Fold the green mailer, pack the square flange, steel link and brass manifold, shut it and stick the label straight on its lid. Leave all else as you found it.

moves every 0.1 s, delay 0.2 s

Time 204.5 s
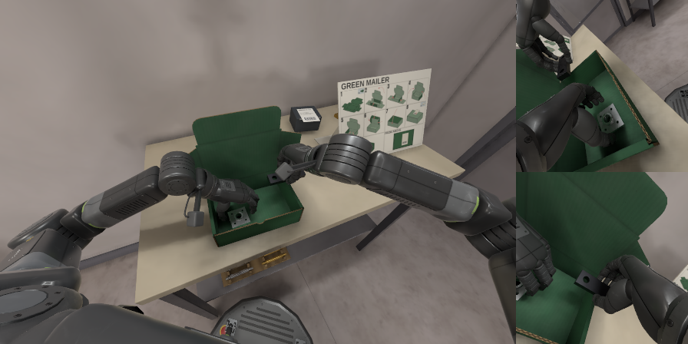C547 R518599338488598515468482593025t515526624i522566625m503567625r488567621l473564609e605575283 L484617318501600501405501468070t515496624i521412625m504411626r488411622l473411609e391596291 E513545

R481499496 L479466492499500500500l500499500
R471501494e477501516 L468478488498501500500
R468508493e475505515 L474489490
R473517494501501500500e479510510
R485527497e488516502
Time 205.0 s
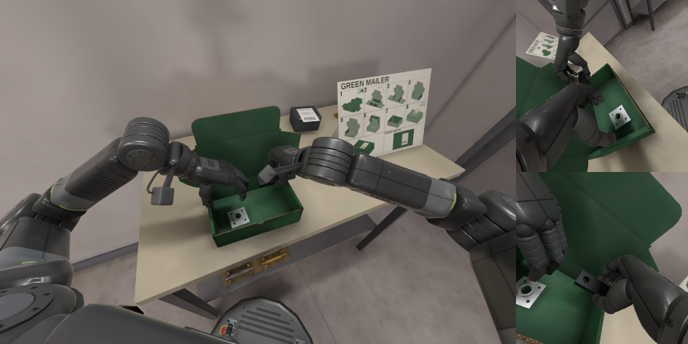C547 R509600336488598515468482593025t515526624i521566625m504567625r488566621l473564609e597576287 L476598315501600500405501469069t515495624i521412625m504411626r488411622l473410609e385585292 E513545

R497533498e497520495
R502535499e501521491 L502499499
R501533499e501519492
R500525499e500514494
R500516498e500509496
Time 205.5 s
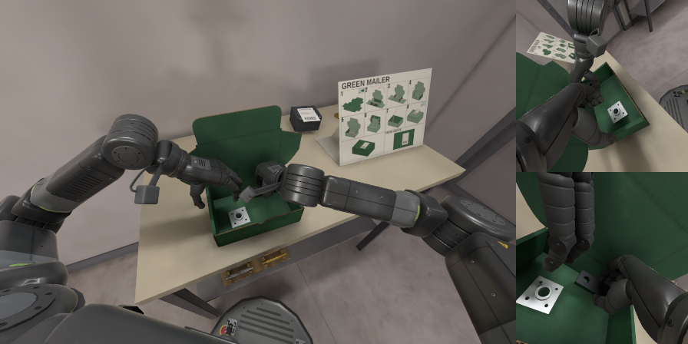C547 R502614335488598515469482593025t515526624i521566625m504567625r488566621l473564609e593584288 L474597314501600499405501469069t515495624i521412625m504411626r488411622l473409609e383583290 E513545

R501510499
R501509499
R501505499
hold
hold
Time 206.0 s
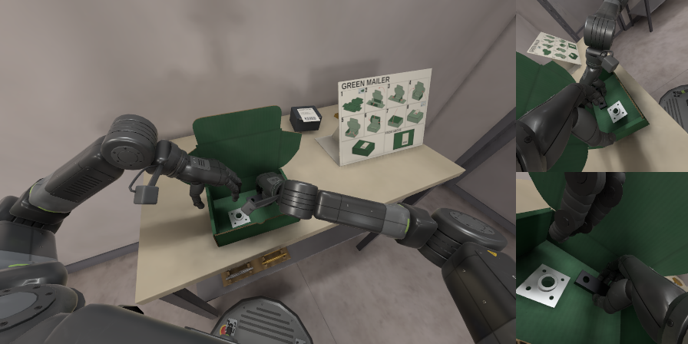C547 R502624335488598516469481593025t515526624i521566625m504567625r488566621l473564609e593589286 L473597314501600499405501469069t515495624i521412625m504411626r488411622l473409609e383583290 E513545

hold
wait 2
L501500501
hold
L502500500
Rm500496498
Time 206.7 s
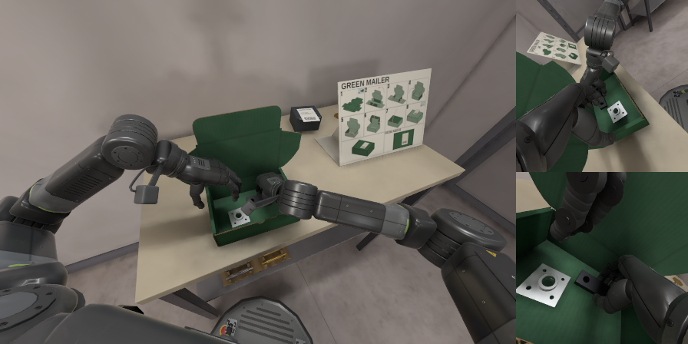C547 R502624335488598515469481593025t515526624i521566626m504567625r488567621l473564609e593589286 L473597315501600499405501469069t515495624i521412625m504411626r488411622l473409609e383583290 E513545

hold
hold
R501503499t501507499i500495499m500498500r500499500
R501504499t500501500i500500501m500500501r500500501
Rt500499500i500501500m500501500r500501500l500501500
R501503499t500498500i500501499m500501499r500501499l500502500
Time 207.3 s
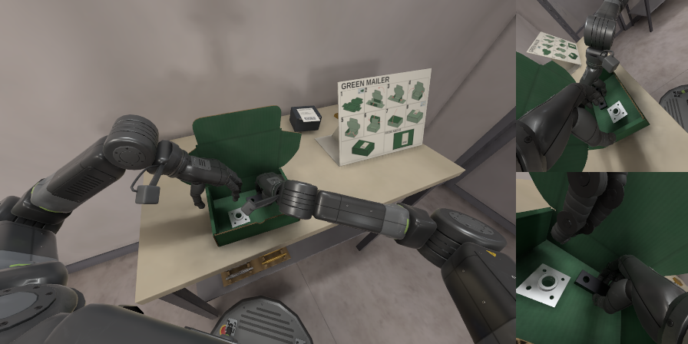C547 R502624335488598516469481593026t515526624i521567626m504567625r488567621l473564609e593589286 L474598315501600499405501469069t515495624i521412625m504411626r488411622l473409609e383584290 E513545

Rt500497500i500501499m500502499r500502499l500503500
R501502499t500496501i500502500m500503500r500503500l500504500
R501498498t500493501i500505500m500504500r500506500l500509500
R501493498t500492501l500509500
R501489498t500492501r500503500
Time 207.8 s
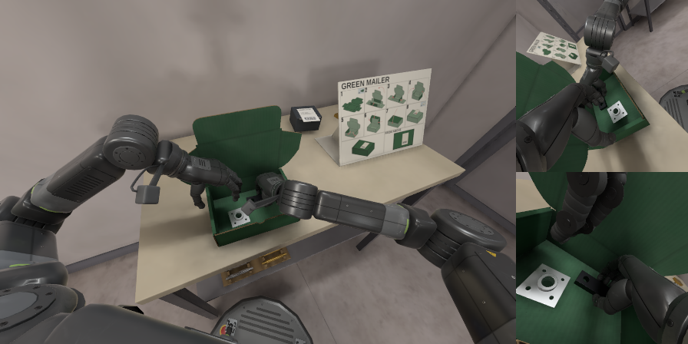C547 R502624335488598516469481593030t515525623i522570626m504570625r487569621l473567609e593589286 L474598315501600499405501469069t515495624i521412625m504411626r488411622l473409609e383584290 E513545

R501484498t500499500i499500500m500501500
R501468495
R504451492t500502500e503473510
R511446490e509467507
R522452489499500499500t500501500
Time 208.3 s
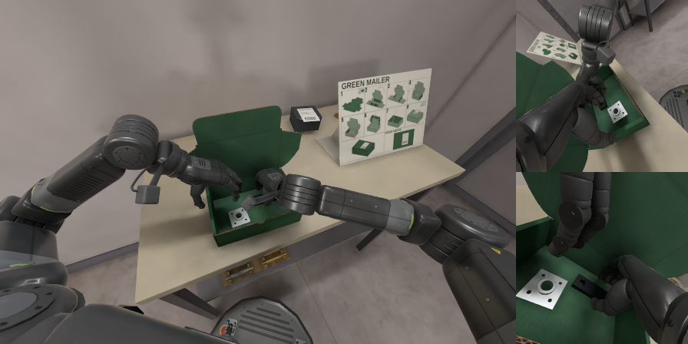C547 R502616334488598516469481593040t515518624i521574626m504573625r487574621l473576609e593586287 L474598315501600499405501469069t515495624i521412625m504411626r488411622l473409609e383584290 E513545

R537469488498500499500
R551486489497501498500
R558496490497501498500
R558498490497501498500
R558499489497501498500e541490457
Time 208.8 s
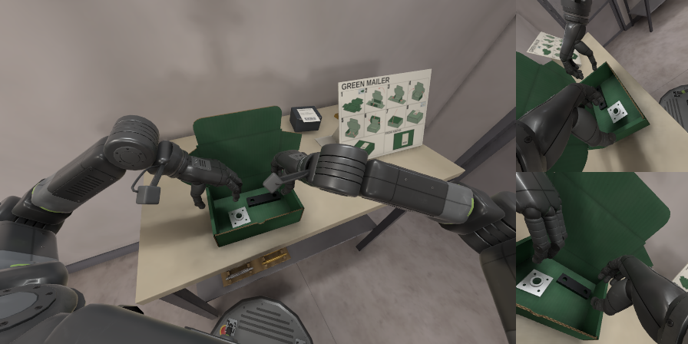C547 R516597329490598514469484594039t515520624i521574626m504574625r487574621l473576609e605574283 L474598315501600499405501469069t515495624i521412625m504411626r488411622l473409609e384584290 E513545

R558499489497501498500e538489453
R557499490497501498500e534489451
R557499490497501498500
R558499490497501498500
R559499490497501498500
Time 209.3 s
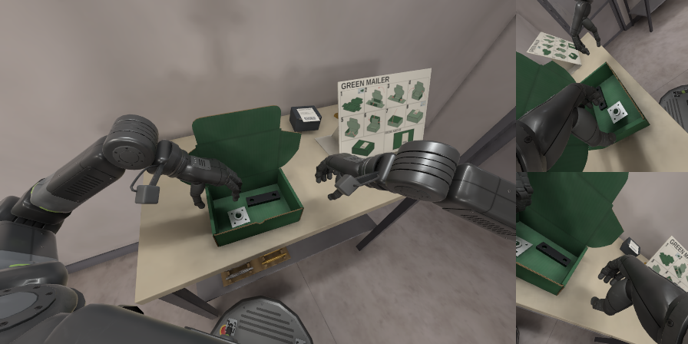C547 R546597324493599509470489595039t515520624i521574626m504574625r487574621l473576609e625569260 L474597315501600499405501469069t515495624i521412625m504411626r488411622l473409609e383584290 E513545

R558498490497501498500
R557499490497502498500
R557499490497502498500
R558499490497501498500
R557498491498501498500
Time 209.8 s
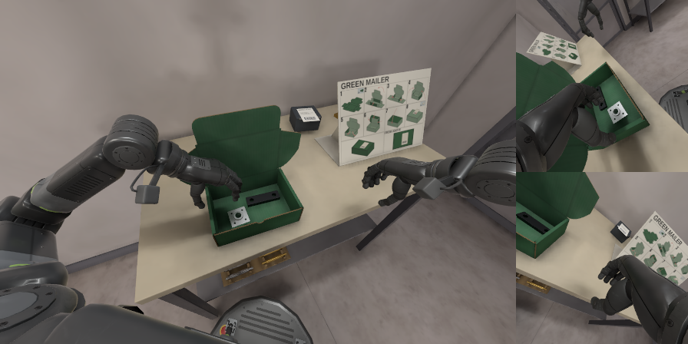C547 R576596319497600504472495596039t515520624i521574626m504574625r487574621l473576609e635564235 L473597315501600499405501469069t515495624i521412625m504411626r488411622l473409609e383584290 E513545

R554499491498501498500
R535499494498501498500
hold
hold
hold
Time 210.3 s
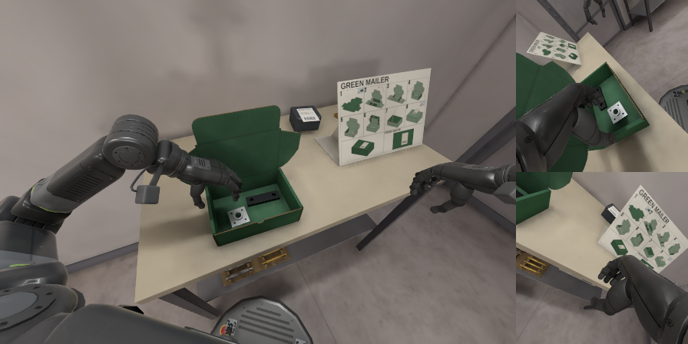C547 R603596315500600500474499597039t515520624i521573626m504574625r487574621l473576609e636559219 L473597315501600499405501469069t515495624i521412625m504411626r488411622l473409609e383584291 E513545

hold
hold
hold
R500500501
hold
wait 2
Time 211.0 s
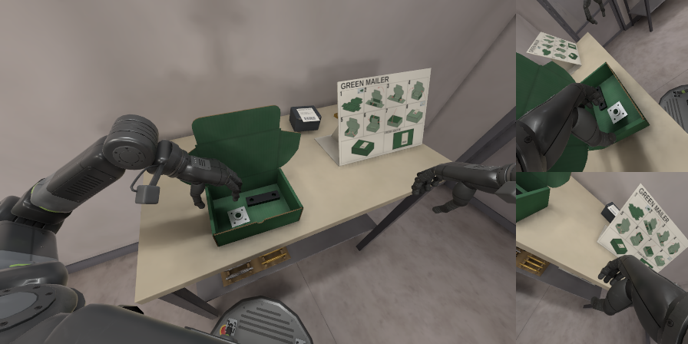C547 R603596315500600500474500597039t515520624i521573626m504574625r487574621l473576609e636559219 L473597315501600499405501469069t515495624i521412625m504411626r488411622l473409609e383584291 E513545

hold
B500497502
B499493504
B499490506
B499487508
B499483510
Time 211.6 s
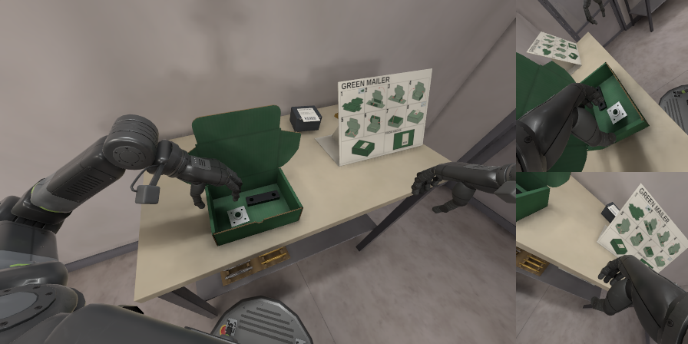C547 R603596315500600500474500597039t515520624i521573626m504574625r487574621l473576609e636559219 L474597315501600499405501469069t515495624i521412625m504411626r488411622l473409609e383584291 E513545

B498480512
B498477514
B498474516
B498471518
B498468520
